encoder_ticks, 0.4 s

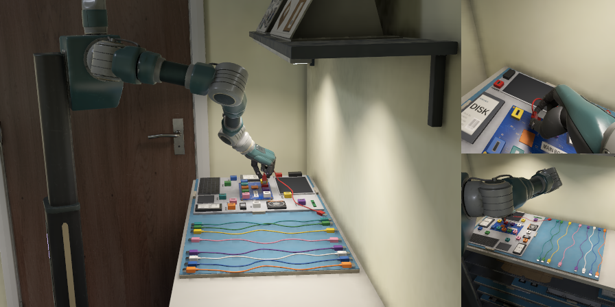R joints 78 34 -120 97 19 -52 132, 582 -59 71, 15 32 -93, 94 -35 3, 4, tips 16 34 124, 15 60 126, 6 45 63, -10 43 56, -21 42 51. Torso joints 857. Camera -209 -1780 593, 35 91 -23, 93 -37 -3
2940,2431,685,3156,2260,1462,3552,4,16,34,124,15,60,126,6,45,63,-10,43,56,-21,42,51,857

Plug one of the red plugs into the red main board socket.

2964,2399,666,3144,2325,1422,3492,0,16,41,122,17,52,123,6,45,63,-10,42,56,-21,42,51,857
